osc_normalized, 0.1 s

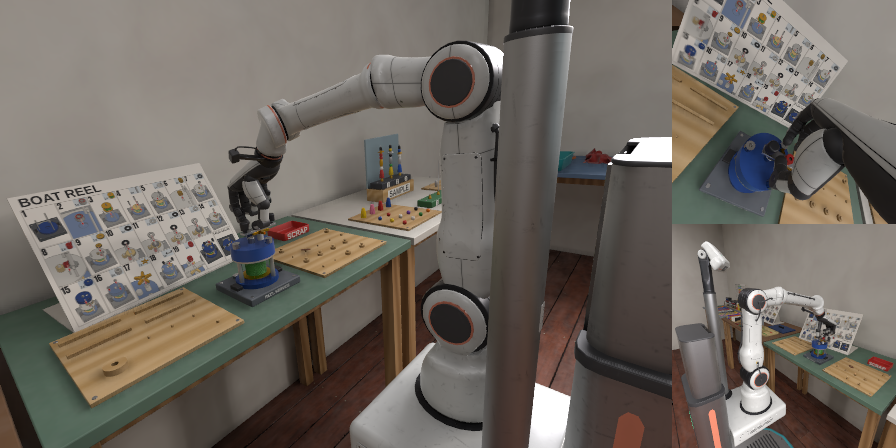R 615 30 149, 0 0 -100, 100 -2 0, 11, tips 26 43 155, 25 90 157, 9 62 105, -14 57 94, -31 56 85. Base. Camera -160 533 426, 66 -69 -30, -74 -67 -8

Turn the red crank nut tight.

[-0.055, -0.027, 0.000, 0.000, 0.000, 0.000, 0.88, -0.009, -0.001, 0.000, 0.000, 0.000, 0.000, 0.000, 0.000, 0.000, 0.000, 0.000, 0.000, 0.000, 0.000, 0.000, 0.000, 0.000, 0.000]
